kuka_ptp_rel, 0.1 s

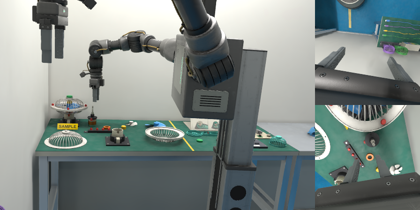R joints 102 59 -122 63 -75 16 -78, 505 -620 971, -3 1 -100, -13 -99 -1, 42. L joints -30 147 39 90 -83 47 127, 497 392 1293, 0 0 -100, 0 100 0, 110. Torso joints 794. Base. Camera 300 1204 1368, -8 -97 -22, -100 6 7

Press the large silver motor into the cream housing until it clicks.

R: PTP_REL {A1 -1.38, A2 -0.45, A3 0.02, A4 -2.08, A5 1.32, A6 0.88, A7 -0.55}
L: PTP_REL {A1 0.11, A2 -0.06, A3 0.08, A4 0.19, A5 -0.03, A6 -0.03, A7 0.14}
